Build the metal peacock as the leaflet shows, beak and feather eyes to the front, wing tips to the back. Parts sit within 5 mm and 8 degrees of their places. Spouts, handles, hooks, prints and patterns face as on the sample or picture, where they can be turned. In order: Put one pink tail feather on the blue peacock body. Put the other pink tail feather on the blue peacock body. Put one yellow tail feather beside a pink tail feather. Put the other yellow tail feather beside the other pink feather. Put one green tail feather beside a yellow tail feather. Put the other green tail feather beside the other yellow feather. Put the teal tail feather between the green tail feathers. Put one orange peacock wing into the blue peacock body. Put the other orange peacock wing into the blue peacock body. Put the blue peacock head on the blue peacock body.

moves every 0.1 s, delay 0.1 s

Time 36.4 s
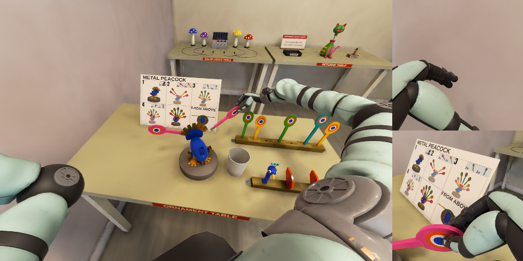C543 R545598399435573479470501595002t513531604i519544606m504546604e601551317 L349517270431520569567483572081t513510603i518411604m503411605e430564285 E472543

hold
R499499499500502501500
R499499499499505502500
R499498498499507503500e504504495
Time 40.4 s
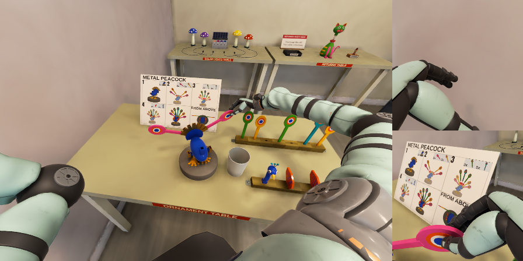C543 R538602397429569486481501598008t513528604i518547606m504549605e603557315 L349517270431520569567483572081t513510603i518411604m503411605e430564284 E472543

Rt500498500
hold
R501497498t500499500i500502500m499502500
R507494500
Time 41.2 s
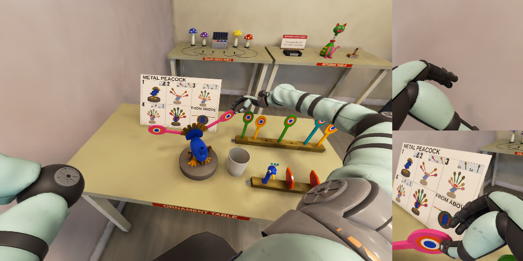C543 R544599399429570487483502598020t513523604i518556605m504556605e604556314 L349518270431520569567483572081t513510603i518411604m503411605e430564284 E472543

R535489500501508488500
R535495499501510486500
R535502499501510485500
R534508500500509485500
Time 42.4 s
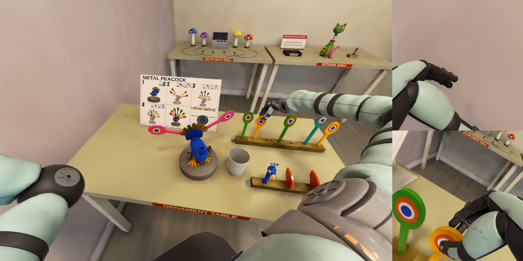C543 R580613402466594505514500599021t513523604i518556605m503556605e607545309 L349518270431520569567483572081t513510603i518411604m503411605e430564284 E472543

R499501498
hold
hold
hold
hold
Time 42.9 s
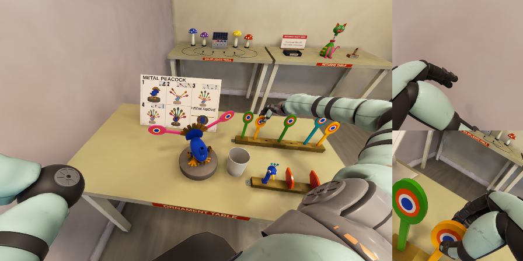C543 R580616402466594505514500599021t513523604i518556605m503556605e607547310 L349518270430520569567483572081t513510603i518411604m503411605e430564284 E472543

Rt500504500i500496500m500495500
hold
Rt500504500i500496500m500495500
Rt500504500i500495500m500495500
Rm500495500
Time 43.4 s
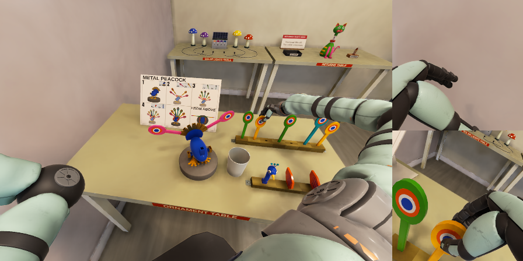C543 R580616402466594505514500599012t513527604i518552605m503551605e607547310 L349518270431520569567483572081t513510603i518411604m503411605e430564284 E472543

Rt499504500i500495500m500495500
Rt499504500i500495500m500495500
Rt500504500i500495500m500495500
Rt500501500i500495500m500499500
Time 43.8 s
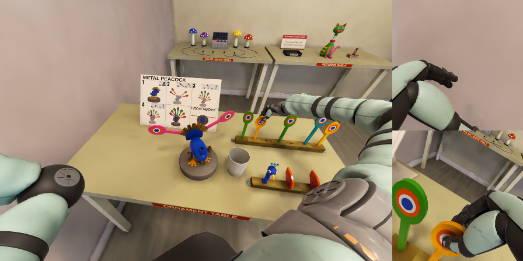C543 R580616402466594505514500599004t513530605i518547606m503546606e607547310 L349518270431520569567483572081t513510603i518411604m503411605e430564284 E472543

Rt501506498i500497498m500498498
Rt501511496i499495497m500497498
Rt501514494i499494496m501496497
R499494498t501513495i499493497m501496498
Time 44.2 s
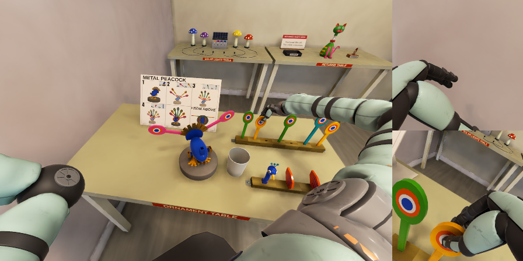C543 R580616402466594505514500599002t513531604i518546605m503545605e607547310 L349518270431520569567483572081t513510603i518411604m503411605e430564284 E472543

R499486498i500492497m501495498
R498478497t501512496m500495498
R496473494500499499500
R487472488500498497500
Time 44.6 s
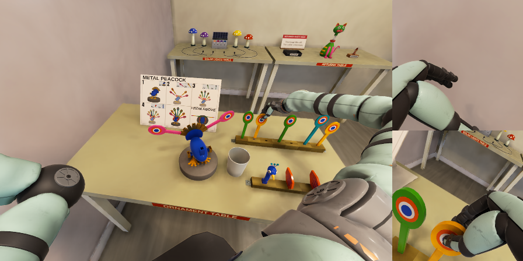C543 R579610401466594505514500599002t513531604i518545605m504545605e607541308 L349518270430520569567483572081t513510603i518411604m503411605e430564284 E472543

R473474479500497495500
R461478475500496493500
R454481476501495492500
R451483479501495492500
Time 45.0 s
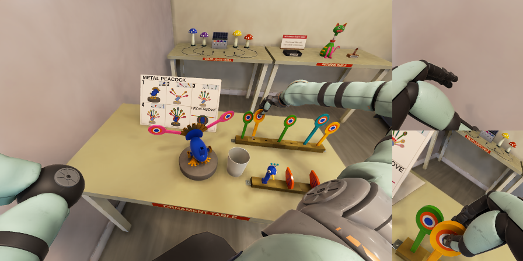C543 R569601394473596504510499599001t513531604i518545605m504545605e607533306 L349518270430520569567483572081t513510603i518411604m503411605e430564284 E472543

R450485481500495492500
R450486483500496492500
R450486484501496493500
R450486484501495493500
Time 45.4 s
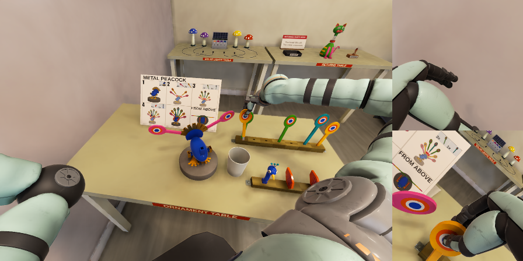C543 R548595387485599504503497600001t513531604i518545605m504545605e606536310 L349518270430520569567483572081t513510603i518411604m503411605e430565285 E472543

R449486484500495492500
R448487484500495492500
R448488485501495492500
R448488485501495492500
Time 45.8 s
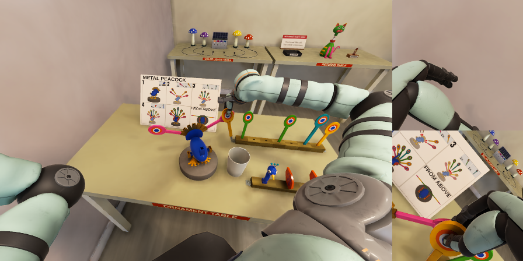C543 R526590380496600504496496600001t513531604i518545605m504545605e596547322 L349518270430520569567483572081t513510603i518411604m503411605e430564284 E472543

R449488486500496492500
R449488486500496492500
R449489486501495492500
R448488487501495492500
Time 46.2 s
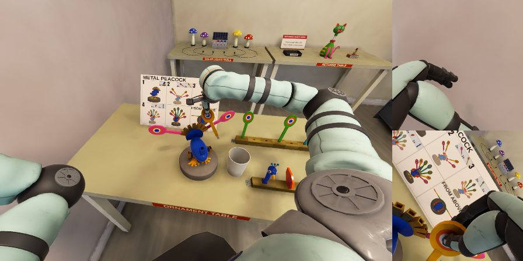C543 R504585374508600504489496599001t513531604i518545605m504545605e577551335 L349518270430520569567483572081t513510603i518411604m503411605e430564284 E472543

R448488487501495492500
R448488488501495492500
R448489488501496493500
R448489490501496493500
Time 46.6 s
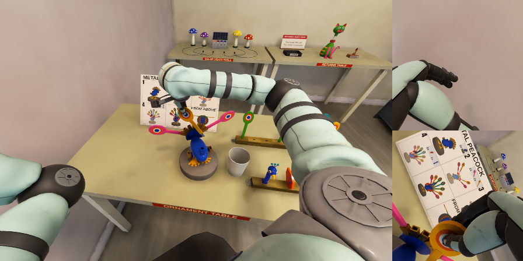C543 R479580369522597507480497598001t513531604i518545605m504545605e546546343 L349518270430520569567483572081t513510603i518411604m503411605e431564284 E472543

R448488492501495492500
R452490498501495493500
R459494506501495494500e451504488
R475500509501496495500e468510491
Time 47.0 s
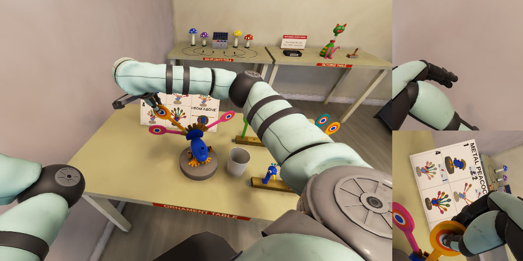C543 R458576368533594510474499596001t513531604i518545605m504545605e522544339 L349518270430520569567483572081t513510603i518411604m503411605e431564284 E472543

R496507507
R507509504
R507503502
hold
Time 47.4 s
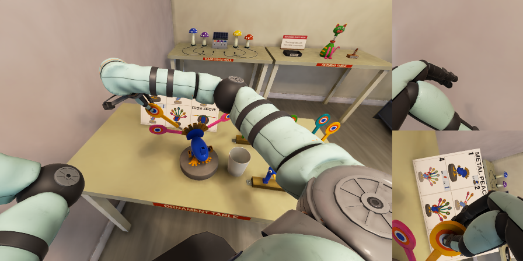C543 R454578371536593511471500596001t513531604i518545605m504545605e520546339 L349518270431520569567483572081t513510603i518411604m503411605e431564285 E472543

hold
hold
hold
hold
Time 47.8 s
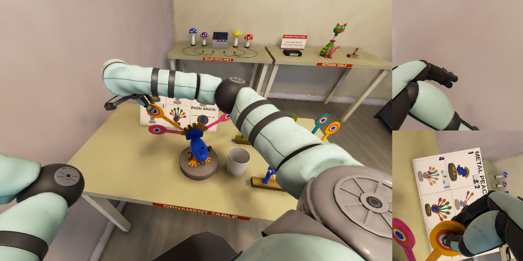C543 R455578371535593511471499596001t513531604i518545605m504545605e520547339 L349517270431520569567483572081t513510603i518411604m503411605e430564284 E472543

R502499499
R503499499
hold
hold
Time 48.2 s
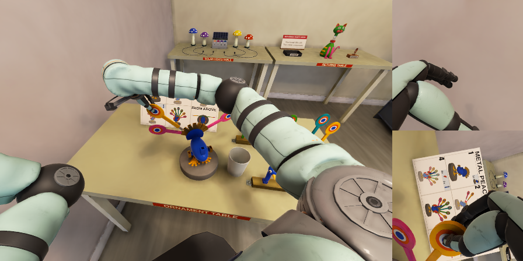C543 R455579371535593511471499596001t513531604i518545605m504545605e521547339 L349518270431520569567483572081t513510603i518411604m503411605e431564284 E472543

hold
R500499499501499498500
R500499499502499497500
R501500499501499498500
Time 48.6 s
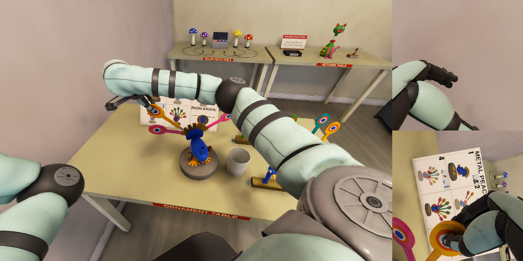C543 R455579371537592512470499596001t513531604i518545605m504545605e520547339 L349517270431520569567483572081t513510603i518411604m503411605e431564284 E472543

R502501500501499499500
R502500500501499499500
R502499499
hold
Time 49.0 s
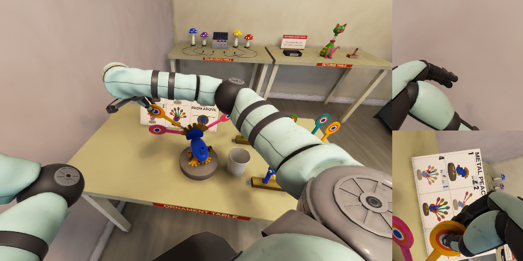C543 R455579372539591514469498595001t513531604i518545605m504545605e520547339 L349517270431520569567483572081t513510603i518411604m503411605e431564284 E472543

hold
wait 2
R501500499
R503502499
R504503499
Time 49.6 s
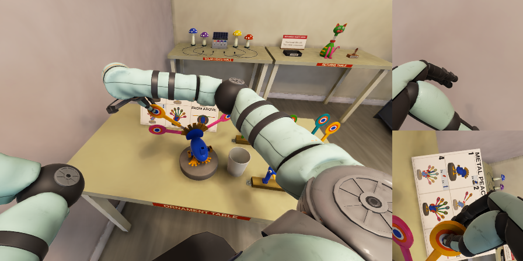C543 R455580372539591514469498595001t513531604i518545605m504545605e520547339 L349517270431520569567483572081t513510603i518411604m503411605e431564284 E472543

R503501500
R502499499
hold
hold
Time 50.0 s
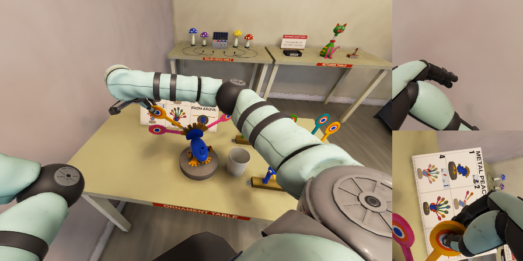C543 R456581372539591514469498595001t513531604i518545605m504545605e521548339 L349517270431520569567483572081t513510603i518411604m503411605e431564284 E472543

R504502500
R507506501
R508507501
R508506501
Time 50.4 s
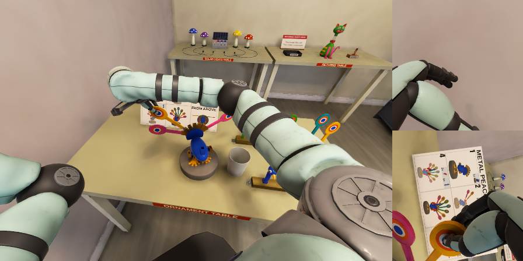C543 R458583372539591514469498595001t513531604i518545605m504545605e524550340 L349518270431520569567483572081t513510603i518411604m503411605e431564285 E472543

hold
R502500499t502512496i499492497m500494497
hold
hold
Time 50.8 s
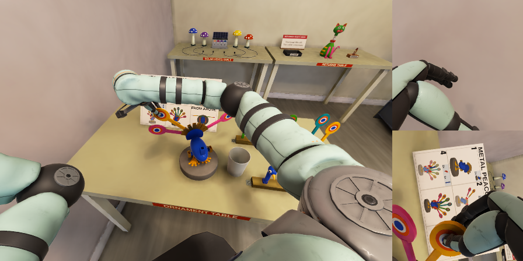C543 R459585373539591514469498595001t513531604i518545605m503545605e525550340 L349517270431520569567483572081t513510603i518411604m503411605e430564284 E472543

Rt501509497i499494497m501496498
Rt500503499i500498499m500499499
Rt500499500i500501500m500501500
Rt500499500i500501500m500501500
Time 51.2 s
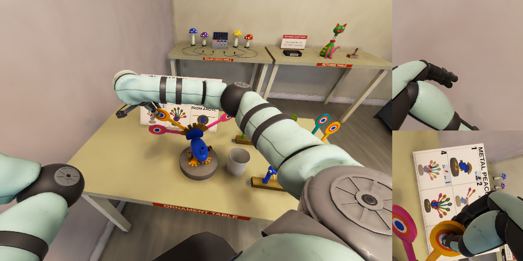C543 R460585373539591514469498595003t513530604i519546605m503546605e525550340 L349517270431520569567483572081t513510603i518411604m503411605e431564284 E472543

Rt500498500i500502500m500502500
Rt500498500i500502500m500503500
Rt500495500i500507500m500507500
hold
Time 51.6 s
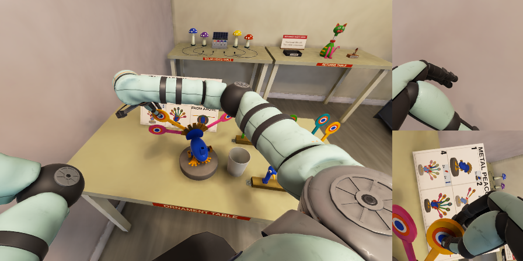C543 R459585373539591514469498595010t513527604i518549605m503550605e525550340 L349517270431520569567483572081t513510603i518411604m503411605e431564284 E472543

Rt500498500
Ri499502500m500502500
R500497498t500498500i499502500m500502500
R495491496m500502500
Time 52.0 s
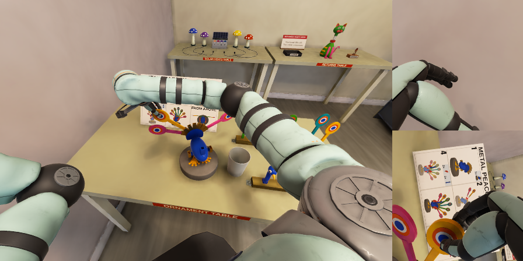C543 R459584373539591514469498595017t513525604i518554605m503554605e524550340 L349517270431520569567483572081t513510603i518411604m503411605e431564284 E472543

R490484495i500502500m500502500
R494474495
R504468496500501500500
R525473499500503500500
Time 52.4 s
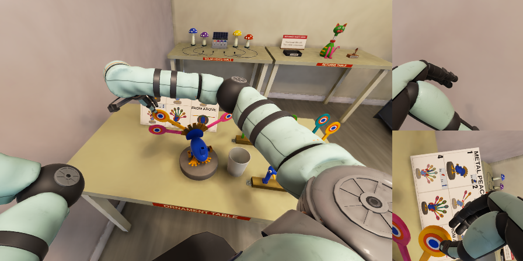C543 R458575371539591514470499595020t513523604i518556605m503556605e523544339 L349518270431520569567483572081t513510603i518411604m503411605e431564284 E472543

R544483502500504501500
R554491504499503501500
R557495505499503500500
R556497504500504500500e549499501
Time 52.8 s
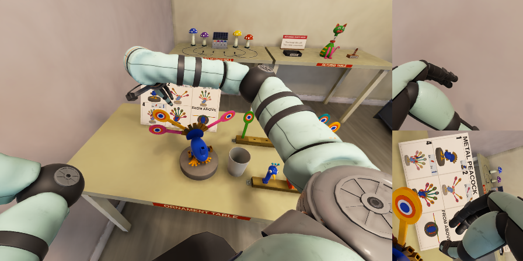C543 R478570373538592512474498597021t513523604i518556605m503556605e542540342 L349517270431520569567483572081t513510603i518411604m503411605e430564284 E472543

R554499503500504500500e547504498
R553501503499504500500e549502494
R553502504499504500500e547503491
R554502503499504500500
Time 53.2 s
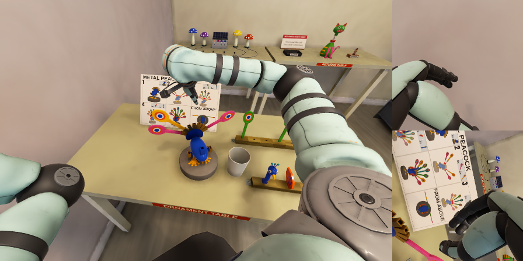C543 R501571375538592509479498598021t513523604i518556605m503556605e564541340 L349518270431520569567483572081t513510603i518411604m503411605e430564284 E472543

R554502503500504500500
R554504504500503500500
R552503504500503500500
R552503503500504500500
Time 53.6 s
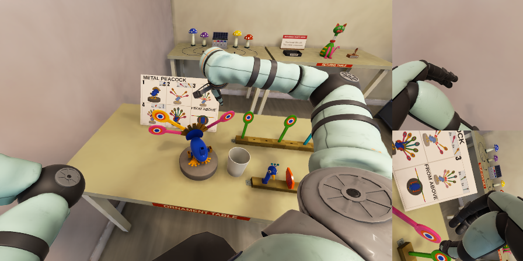C543 R525573377537592508484498599021t513523604i518556605m503556605e584541331 L349518270431520569567483572081t513510603i518411604m503411605e430564284 E472543

R552503503499504500500
R551504503499503500500
R551504503500503500500
R552504503500503500500
